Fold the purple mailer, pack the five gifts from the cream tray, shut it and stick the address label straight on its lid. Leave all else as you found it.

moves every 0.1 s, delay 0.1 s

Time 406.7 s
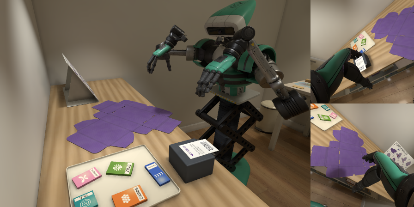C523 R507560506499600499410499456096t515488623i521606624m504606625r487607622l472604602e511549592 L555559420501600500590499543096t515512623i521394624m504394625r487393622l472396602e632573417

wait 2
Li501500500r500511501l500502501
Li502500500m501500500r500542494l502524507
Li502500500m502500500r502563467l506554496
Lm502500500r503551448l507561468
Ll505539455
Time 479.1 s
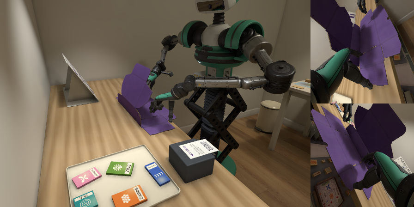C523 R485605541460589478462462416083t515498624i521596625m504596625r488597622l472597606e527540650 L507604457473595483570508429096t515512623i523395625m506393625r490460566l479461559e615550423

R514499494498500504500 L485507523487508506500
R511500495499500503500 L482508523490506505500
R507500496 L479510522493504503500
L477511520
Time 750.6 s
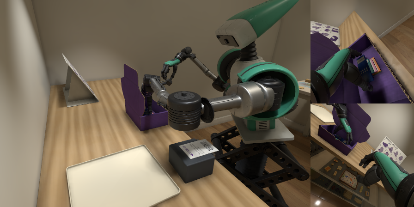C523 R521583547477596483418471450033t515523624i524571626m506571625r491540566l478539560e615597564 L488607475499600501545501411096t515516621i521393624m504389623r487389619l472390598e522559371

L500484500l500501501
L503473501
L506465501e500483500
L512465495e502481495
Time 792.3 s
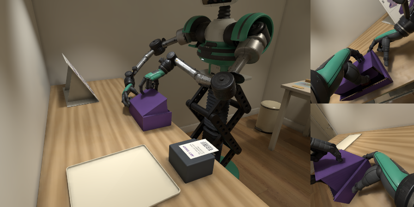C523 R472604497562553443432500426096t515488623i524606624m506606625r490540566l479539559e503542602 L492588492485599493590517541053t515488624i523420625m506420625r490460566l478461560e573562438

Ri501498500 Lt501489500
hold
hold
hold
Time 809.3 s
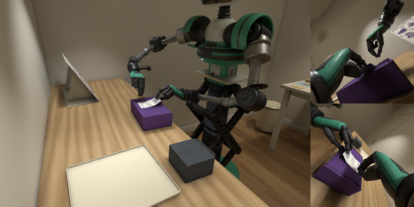C523 R479590491501589455540459418000t515541624i523550625m507550625r490542560l479540555e502537604 L504594484416543466540590516000t515459623i523448625m506448624r490457556l478458551e604576437

R504500488 L499500499
R507502477 L498500499
R508503472 L497500499
R509502473 L497500498
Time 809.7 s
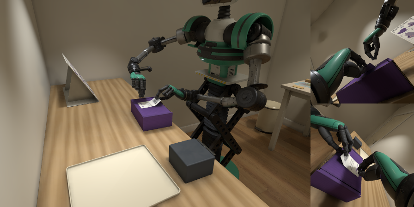C523 R482590482501589455540458418000t515541624i523550625m507550625r490542560l479540555e500538598 L503594483416543466540590516000t515458623i523448625m506448624r490457556l478458551e604576437

R505501483
hold
hold
hold
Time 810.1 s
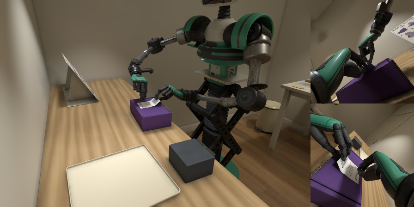C523 R483591479501589455540459418000t515541624i523550625m507550625r490542560l479540555e499539595 L503594483416543466540590516000t515458623i523448625m506448624r490457556l478458551e604576437

hold
R500508497
R501516495
R501516496
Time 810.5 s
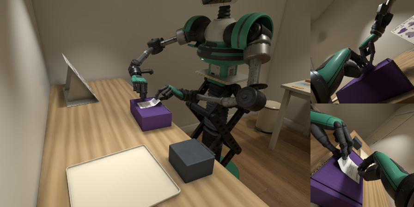C523 R483594478501589455540458418000t515541624i523550625m507550625r490542560l479540555e500540593 L503594483416543466540590516000t515458623i523448625m506448624r490457556l478458551e604576437

R501512498 Lt502486495
R500510500
R501513500t501509498i499494498m499495498
R501512499t502514495i498490497m499491496r500500499l500500499
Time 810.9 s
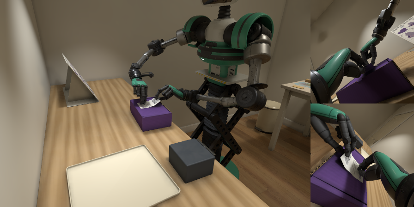C523 R483597478500589454540458418000t515545622i524552626m507551625r490542560l479540555e500542592 L503594483416543466540590516000t515459623i523448625m505448624r490457556l478458551e604576437

Rt502514494i497489496m498490495r500501498l500501498
Rr500501497
Rl500501498
Rr500501498
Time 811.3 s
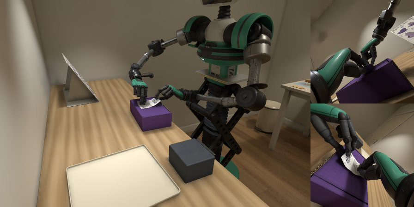C523 R483597477501589454540458419000t514547622i523550626m504550625r490542557l478541552e500542592 L503594483416543466540590516000t515459623i523448625m505448624r490457556l478458551e604576437

R500507499t503513495
R500505499l500500499
R500504498
hold
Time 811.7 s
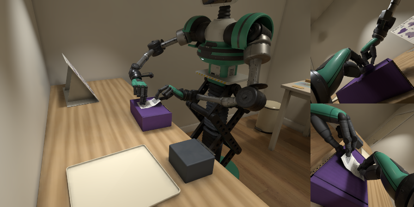C523 R483597477501589455540458418000t514548622i523550626m503550625r490543556l478541551e500542592 L503594483416543466540590516000t515459623i523448625m505448624r490457556l478458551e604576437

hold
hold
Lt501493498i499505498m500503499
Lt500499500i500501500m500501500
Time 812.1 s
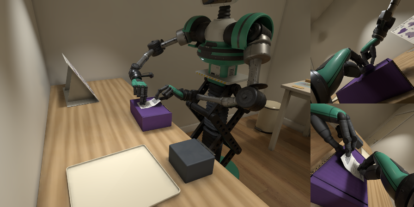C523 R483597477501589455540458418000t514548622i523551626m503550625r490543556l478541551e500542592 L503594483416543466540590516000t515459624i523448625m506448624r490457556l478458551e604576437

Lt500501500i500499500m500499500
Lt500502500i500498500m500498500
Lt500502500i500498500m500497500
Lt500503500i500497500m500497500
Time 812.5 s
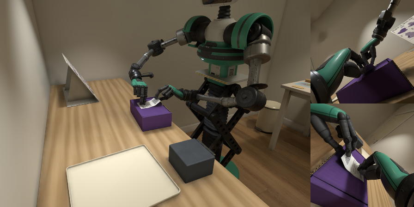C523 R483597477501589455540458418000t514548622i523551626m503550625r490543556l478541551e500542592 L503594483416543466540590516000t515461624i523446626m506446624r490457556l478458551e604576437

Lt500510500i500490500m500491500r500502503l500501503
Lt500518500i500485500m500486501r500503504
Lt500525499i500482500m500482501r500502506l501502506
Lt500524499i500486500m501486501
